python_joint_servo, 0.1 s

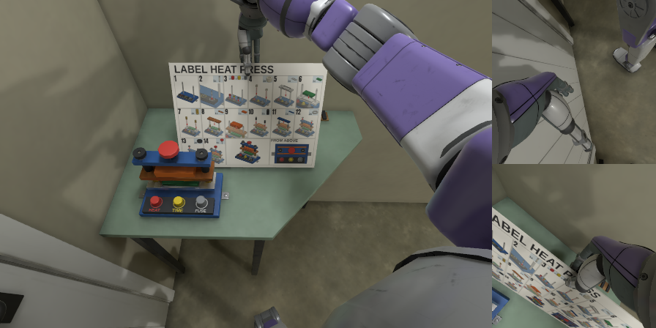R joints 87 28 -52 48 54 -93 32, 599 -269 1048, -43 16 -89, 84 -31 -46, 4, tips 16 33 124, 22 51 125, 6 51 124, -12 51 120. L joints -3 12 -4 29 1 -14 3, -34 331 488, -62 17 -77, -78 -7 62, 96, tips 15 12 123, 21 -106 124, 4 -106 125, -13 -107 122. Torso joints 515. Base. Head -25 55. Camera 96 -30 1400, 52 -24 -82, -42 -91 0
right.servo_j([1.520, 0.485, -0.914, 0.838, 0.936, -1.623, 0.555])
right.gripper.move(0.004)
right.move_thumb(0.016, 0.033, 0.124)
right.move_index(0.022, 0.051, 0.125)
right.move_middle(0.006, 0.051, 0.124)
right.move_ring(-0.012, 0.051, 0.120)
left.servo_j([-0.052, 0.211, -0.067, 0.505, 0.023, -0.253, 0.046])
left.gripper.move(0.096)
left.move_thumb(0.015, 0.012, 0.123)
left.move_index(0.021, -0.106, 0.124)
left.move_middle(0.004, -0.106, 0.125)
left.move_ring(-0.013, -0.107, 0.122)
torso.move(0.515)
base.move(0.000, 0.000, 0.000)
head.move(-0.437, 0.960)

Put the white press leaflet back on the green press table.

right.servo_j([1.518, 0.486, -0.915, 0.838, 0.935, -1.622, 0.556])
right.gripper.move(0.014)
right.move_thumb(0.016, 0.027, 0.124)
right.move_index(0.021, 0.062, 0.125)
right.move_middle(0.006, 0.061, 0.124)
right.move_ring(-0.012, 0.062, 0.121)
left.servo_j([-0.053, 0.211, -0.066, 0.507, 0.023, -0.254, 0.046])
